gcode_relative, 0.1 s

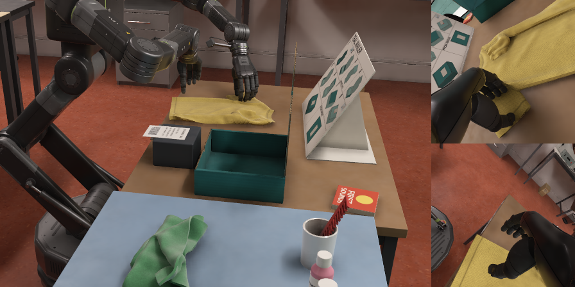R 317 21 833, 0 0 -100, -10 100 0, 70, tips 15 4 124, 21 89 125, 4 90 125, -12 89 122, -27 91 108. L 498 88 786, 0 0 -100, -42 91 0, 42, tips 15 -18 124, 21 -75 125, 4 -75 125, -12 -76 122, -27 -78 109. Base. Camera 685 -1744 1468, -13 89 -43, 99 16 3

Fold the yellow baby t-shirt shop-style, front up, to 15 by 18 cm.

T1 G91 G1 X0.0 Y0.0 Z0.0 A0.0 B0.0 C0.0 S70.0
T2 G91 G1 X1.0 Y0.3 Z-0.7 A0.0 B0.0 C0.0 S42.4
T2 M100 (index) -1.0 -1.9 0.0
